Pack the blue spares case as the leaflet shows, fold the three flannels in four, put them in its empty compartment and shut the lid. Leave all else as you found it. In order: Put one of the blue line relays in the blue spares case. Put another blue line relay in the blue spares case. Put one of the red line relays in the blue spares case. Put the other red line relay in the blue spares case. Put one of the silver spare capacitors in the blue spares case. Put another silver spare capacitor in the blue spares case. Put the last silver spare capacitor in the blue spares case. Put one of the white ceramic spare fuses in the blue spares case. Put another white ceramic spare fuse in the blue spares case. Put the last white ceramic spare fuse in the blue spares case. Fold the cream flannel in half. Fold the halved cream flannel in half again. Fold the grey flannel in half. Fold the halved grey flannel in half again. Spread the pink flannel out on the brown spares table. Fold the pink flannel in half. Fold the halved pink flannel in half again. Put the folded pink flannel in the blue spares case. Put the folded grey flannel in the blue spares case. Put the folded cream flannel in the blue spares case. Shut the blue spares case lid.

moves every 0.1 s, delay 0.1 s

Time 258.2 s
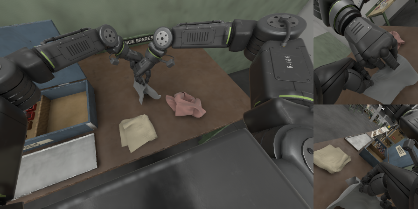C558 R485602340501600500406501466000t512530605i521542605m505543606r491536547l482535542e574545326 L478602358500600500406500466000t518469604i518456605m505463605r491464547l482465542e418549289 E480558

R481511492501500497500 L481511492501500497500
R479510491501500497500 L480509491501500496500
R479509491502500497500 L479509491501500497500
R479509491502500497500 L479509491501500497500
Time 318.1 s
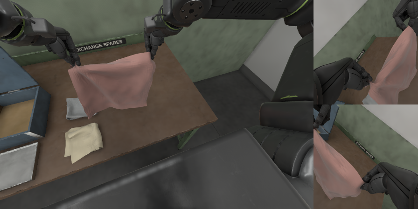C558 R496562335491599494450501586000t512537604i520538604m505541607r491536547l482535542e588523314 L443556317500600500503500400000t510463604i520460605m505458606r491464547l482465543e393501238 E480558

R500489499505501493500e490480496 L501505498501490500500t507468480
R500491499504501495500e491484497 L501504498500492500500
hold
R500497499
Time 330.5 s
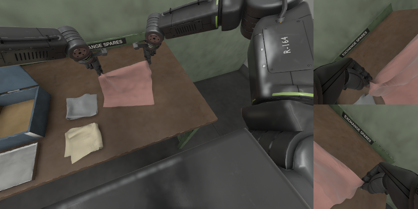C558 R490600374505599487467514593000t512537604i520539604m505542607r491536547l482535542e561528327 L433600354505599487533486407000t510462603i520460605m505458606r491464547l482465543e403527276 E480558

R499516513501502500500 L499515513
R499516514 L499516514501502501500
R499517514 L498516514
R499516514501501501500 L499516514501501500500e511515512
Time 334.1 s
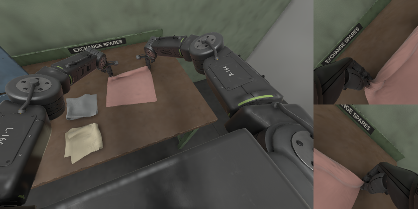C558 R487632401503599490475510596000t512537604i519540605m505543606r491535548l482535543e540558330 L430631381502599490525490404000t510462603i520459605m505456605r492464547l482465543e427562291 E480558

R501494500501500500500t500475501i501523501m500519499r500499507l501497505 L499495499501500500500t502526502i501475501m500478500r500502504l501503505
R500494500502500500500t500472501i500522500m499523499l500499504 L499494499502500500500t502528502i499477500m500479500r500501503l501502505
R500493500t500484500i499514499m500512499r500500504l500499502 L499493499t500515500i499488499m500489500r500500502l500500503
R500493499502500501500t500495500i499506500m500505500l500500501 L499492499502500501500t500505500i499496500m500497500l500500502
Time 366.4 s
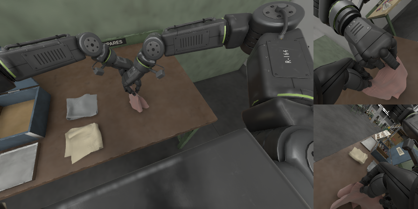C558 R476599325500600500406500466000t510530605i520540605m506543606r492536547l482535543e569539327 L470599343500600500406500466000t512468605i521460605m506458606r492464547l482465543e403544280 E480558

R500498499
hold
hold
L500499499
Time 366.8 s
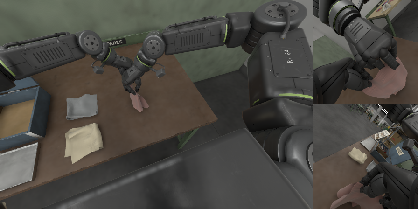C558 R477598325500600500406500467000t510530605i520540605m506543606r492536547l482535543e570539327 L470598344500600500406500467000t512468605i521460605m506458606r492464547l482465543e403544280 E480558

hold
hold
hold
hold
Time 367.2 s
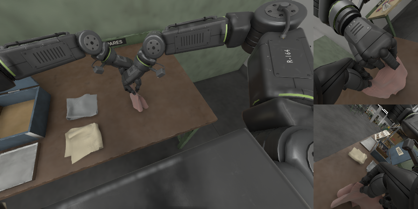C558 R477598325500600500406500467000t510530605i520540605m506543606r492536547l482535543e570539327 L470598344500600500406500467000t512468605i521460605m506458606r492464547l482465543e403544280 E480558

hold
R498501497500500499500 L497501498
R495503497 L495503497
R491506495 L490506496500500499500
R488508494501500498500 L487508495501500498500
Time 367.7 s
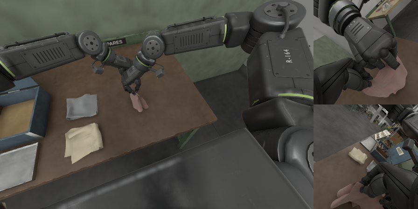C558 R476598325501600500406501467000t510530605i520540605m506543606r492536547l482535543e569539327 L469598343500600500406500467000t512468605i521460605m506458606r492464547l482465543e402544279 E480558

R485510493 L484510494e488507490
R483511493501500498500e477499505 L483511493501500498500e489507489
R483512492501500498500e477499504 L482512492501500498500
R483512493 L482512493501500498500
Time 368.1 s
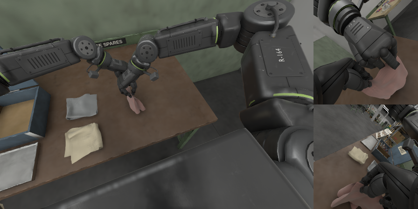C558 R472601323503600501406503467000t510530605i520540605m506543606r492536547l482535543e564539328 L465601342502600501406502467000t512468605i521460605m506458606r492464547l482465543e399546277 E480558

R483513492501500498500 L483513493501500498500
R483514492501500498500 L483514493500500498500
R484515493501500497500 L484514493501500497500
R484516493501501497500 L484515493501500497500
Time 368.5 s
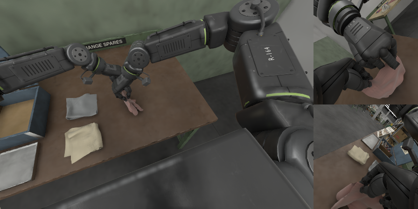C558 R466605322505600501406505467000t510530605i520540605m506543606r492536547l482535543e556539330 L459605340504600502406505467000t512468605i521460605m506458606r492464547l482465543e395549273 E480558

R485516493501501497500 L484515494501500497500
R485516493502500497500 L485516494501501497500
R485516493 L485516494501501497500
R485517493501500497500 L485517494501500497500
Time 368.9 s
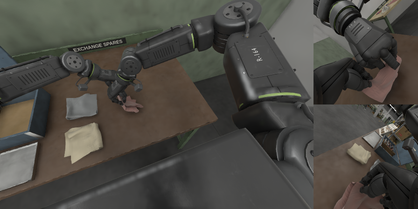C558 R461611320509600502406509467000t510530605i520540605m506543606r492536547l482535543e548540330 L454610338508600503406508467000t512468605i521460605m506458606r492464547l482465543e391554269 E480558

R485517493501500497500 L485516494501500498500e494511491
R486517493 L485516494501500498500e494511490
R486516493501500498500 L485516494501500498500e495511491
R486516493501500498500 L485516494501500497500e495513491
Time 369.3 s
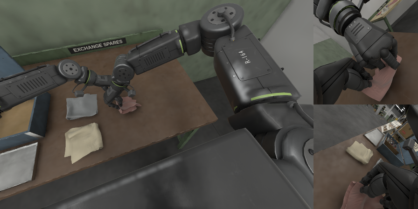C558 R455617318512599504407513467000t510530605i520540605m506543606r492536547l482535543e539543330 L449617336511599504406512467000t512468605i521460605m506458606r492464547l482465543e388559265 E480558

R486516494501500497500 L486516494501500497500
R486517494502500497500 L486516494
R486517494 L485516494501500498500
R486516493502500498500 L485516494501500498500
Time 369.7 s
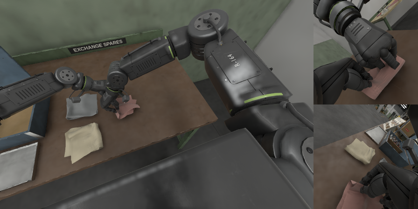C558 R451622316516599505407516467000t509530605i520540605m506543606r492536547l482535543e532545329 L444622334514599505407515467000t512468605i521460605m506458606r492464547l482465543e387563261 E480558

R486517493501500498500e476507494 L485516494501500497500
R486516493501500498500e477509494 L486516494501500497500
R487515494501500498500 L487514495
R489512495501501498500 L489512495501500498500
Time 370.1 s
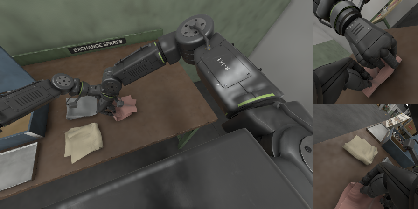C558 R446627315518598506407519467000t509530605i520540605m506543606r492536547l482535543e526547328 L439627333517598506407518467000t512468605i521460605m506458606r492464547l482465543e386566259 E480558

R492510496 L492509496
R495507497501500499500 L494507497501500499500
hold
hold
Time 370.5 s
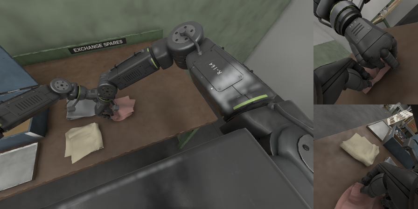C558 R443631313520598507408521468000t509530605i520540605m506543606r492536547l482535543e521550326 L436631332519598507408520467000t512468605i521460605m506458606r492464547l482465543e385569257 E480558

R501501499
hold
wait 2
R501499499t508534482i494486492m498484489r500500501 Lt505466481i494514492m498515490
R500498499t505515494i499501499m499499496r500499503l500500502 L500498500t503485493i499498500m499500497r500500503l500500502
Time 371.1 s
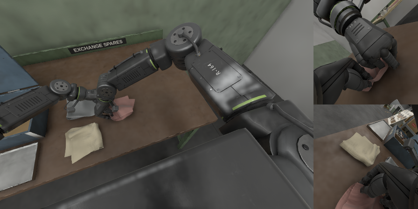C558 R443632313520598507408521467000t509530605i520540605m506543606r492536547l482535543e521551326 L436632332519598507408521467000t512468605i521460605m506458606r492464547l482465543e385570256 E480558

R500497498499500501500t504492500i501519502m500516499r500498507l501498506 L499497499500500501500t501510499i500482501m500482499r500502507l501502506
R499496498t504483500i501524501m500520499r500499504l500499504 L499495499500500502500t501520500i500476501m500481500r500501505
R499494498499500502500t503479500i499522499m500521500 L499494498499500502500t500524500i500480499m500477500l500501503
R499493499500500502500t501486500i498512498m500511500r500500502l500500501 L499493498499501502500t500515500i499488499m500488500r500500502l500500501
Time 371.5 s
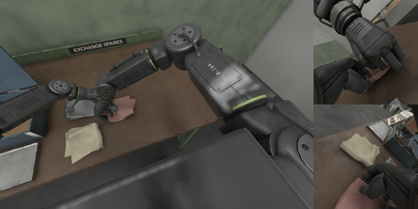C558 R442631313519598506408520467025t513521604i521559606m506559605r492534552l482533547e521551326 L435631332518598507408520467025t513479605i521441606m505442605r492466553l482467548e385569256 E480558

R499492499500500503500t500495500i499504499 L499493499499500502500t500505500i499496499m500495500l500500502
R500493499499500503500l500500501 L500493499499500503500
R500492499m500499500r500500502l500500501 L500492500t500499500r500500501
R500493499499501502500l500500501 L500492499499500503500m500501500r500500501
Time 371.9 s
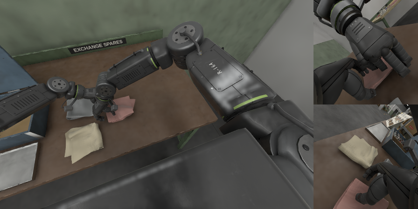C558 R441629313517598506407518467042t513512604i520566605m506567605r492534554l482533548e522550327 L434629331516599506407517467042t513488605i520434605m505433605r492466554l482467550e384567257 E480558

R500493498499500502500l500500501 L500493499
R500494498500500502500 L500494499
R501495498500500502500 L500496499500500501500
R501496499l501500501 L501496499500500501500
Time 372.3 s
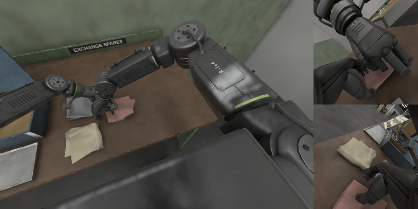C558 R441627312515599505407516467041t513512604i520566605m505566605r492534555l482533549e523549327 L434627331514599505407515467040t513487604i520434605m505434605r492466555l482467550e384565257 E480558

hold
L501498500
hold
hold
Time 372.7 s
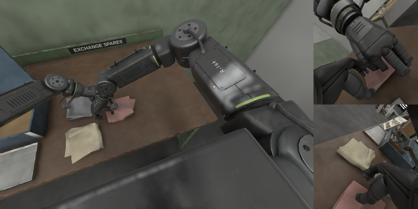C558 R441626312514599505407515467041t513512604i520566605m505566605r492534555l482533550e523549327 L434626331513599505407514467040t513487604i520434605m505434605r492466555l482467550e384565256 E480558

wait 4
R502499500 L502499499
hold
hold
hold
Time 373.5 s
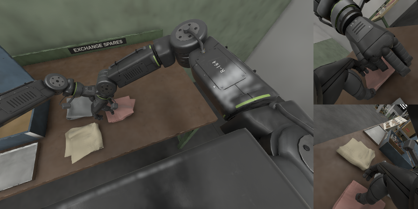C558 R441626312514599505407515467041t513512604i520566605m505566605r492534555l482533550e523549327 L434626331513599505407514467040t513487604i520434605m505434605r492466555l482467550e384565257 E480558

R504492500499501502500 L501494500499500502500
R506484501499501504500e511490503 L500488500499499503500
R512473504498502506500 L498478500498498505500e498482502
R518467507498503507500 L496472500498497506500e497477501
R528469512498507506500 L492470499498495506500e496474499
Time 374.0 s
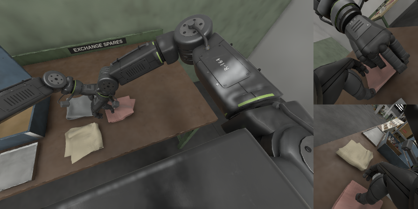C558 R442622313510599504406511468041t513512604i520566605m505566605r492534555l482533550e527546328 L434623331511599504407511466040t513487604i520434605m505434605r492466555l482467550e384562257 E480558

R537475517498510505500 L489473499498492505500
R544482522499513503500 L486478498498489504500
R549486525499514503500 L484482497498487503500
R551488526500514502500 L483485496498486503500
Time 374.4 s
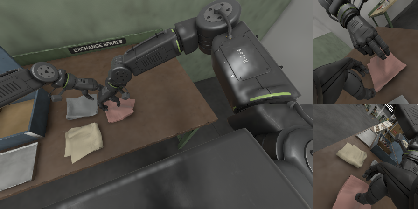C558 R452613318504600501403504477041t513512604i520566605m505566605r492534555l482533550e541539330 L430614331504600502409505459040t513487604i520434605m505434605r492466555l482467550e382554255 E480558

R551488525500513502500 L481486496499485503500
R547489523500512501500e548495494 L483488497499486502500
R540491520499510501500e543494492 L485490497499488502500
R531493515499508501500e531496493 L488492497499491501500
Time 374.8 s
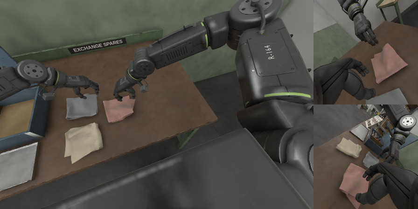C558 R468609327501600501400502493041t513512604i520566605m505566605r492534555l482533550e559536329 L423610330501600501417502444040t513487604i520434605m505434605r492466555l482467550e379551250 E480558

R523495511500506501500 L491494498499493501500
R514496506500504500500 L495495498
hold
L500499499
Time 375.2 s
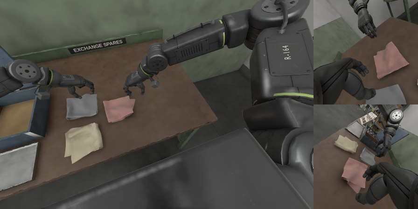C558 R477608331500600500400500501041t513512604i520566605m505566605r492534555l482533550e569535327 L420608330500600500422500437040t513487604i520434605m505434605r492466555l482467550e378549248 E480558

R501500500
hold
hold
R495501498500499500500t500494500i500506500m500506500 L498498497500499500500
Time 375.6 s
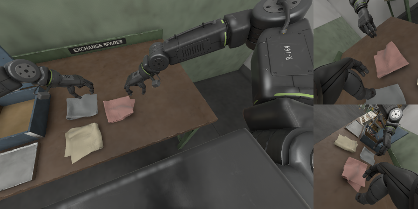C558 R478608332501600500400501501041t513512604i520566605m505566605r492534555l482533550e569535327 L420608330500600500423500437040t513487604i520434605m505434605r492466555l482467550e378549248 E480558

R489503497500497500500 L495496496500498500500
R480505495500494500500 L489494493501496500500
R473507494500492500500t500498500 L485492492501495500500
R467509493500491501500 L482491489500494500500
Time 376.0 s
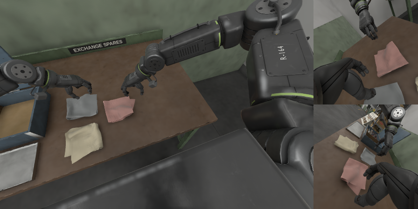C558 R472609331501600500400501496052t513507604i520572605m506572605r492534555l482533550e564537328 L417606328500600500425500434040t513487604i520434605m505434605r492466555l482467550e377548245 E480558

R463511492500490501500 L480489488500494500500
R460512492500490501500 L479488488500493500500
R459512492501489501500e457516504 L479488488500493500500
R459512492501489500500 L479488487500492500500e496494483
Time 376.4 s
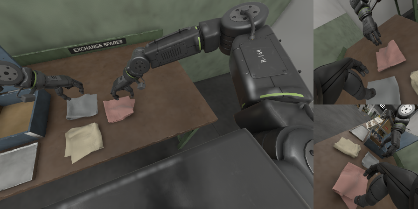C558 R459613329501600499401501484053t513506604i520572605m506572605r492534555l482533550e551542331 L410603325500600501430500428040t513487604i520434605m505434605r492466555l482467550e375547238 E480558

R460512492501489501500 L480488486500492500500
R461513492500489501500 L481486486500492500500
R464517492500488501500 L482486485500491501500
R469524492500488500500 L484485484499491501500
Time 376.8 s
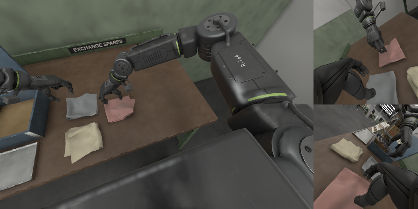C558 R448616327501600500404501473053t513506604i520572605m506572605r492534555l482533550e541546331 L404599321500600501436501423040t513487604i520434605m505434605r492466555l482467550e374545233 E480558

R476530493500489500500 L485485484500491500500
R485532495 L487486485500491500500
R492530497 L489487487500492500500
R498524499501499501500 L492490489500494500500
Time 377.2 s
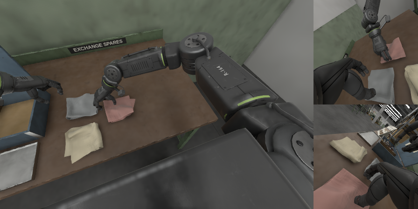C558 R440626325501600499407501463053t513506604i520572605m506572605r492534555l482533550e531557329 L399594316500600501445501417040t513487604i520434605m505434605r492466555l482467550e373545226 E480558

R500519499 L495492492499496500500
Re496505498 L497495495
R501505499
L501498499500499500500
